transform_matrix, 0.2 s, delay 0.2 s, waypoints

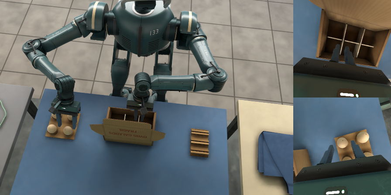R 540 -270 64, 48 -3 -87, -5 -100 0, 55. L 475 38 79, 32 -2 -95, 0 -100 2, 16. Base. Camera 959 85 1189, -47 -2 -88, -11 99 4
right matrix: 0.873 -0.052 0.484 0.540 -0.044 -0.999 -0.028 -0.270 0.485 0.003 -0.874 0.064; gripper: 0.055
left matrix: 0.948 -0.003 0.320 0.475 0.002 -1.000 -0.016 0.038 0.320 0.016 -0.947 0.079; gripper: 0.016
base: 0.000 0.000 0.000

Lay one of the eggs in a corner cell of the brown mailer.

right matrix: 0.873 -0.043 0.486 0.555 -0.036 -0.999 -0.024 -0.271 0.487 0.003 -0.874 0.038; gripper: 0.049
left matrix: 0.901 -0.271 0.338 0.473 -0.245 -0.962 -0.119 0.141 0.357 0.024 -0.934 0.135; gripper: 0.075
